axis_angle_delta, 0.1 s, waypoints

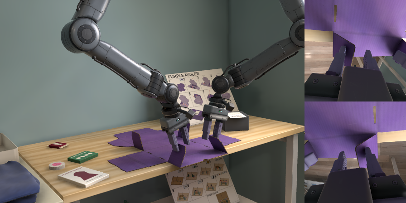R 115 -67 66, -9 26 -96, 31 -91 -28, 44. L 68 72 67, 9 -26 -96, 31 -91 28, 43. Base. Camera -1104 466 450, 96 -24 -17, -25 -97 -4

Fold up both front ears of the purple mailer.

right position: -0.4 1.1 -3.0; rotation: 0.94 -0.34 0.07 0.4; gripper: 4.4
left position: 0.4 -1.1 -3.0; rotation: -0.92 0.15 -0.35 0.1
base: 0.0 0.0 0.0
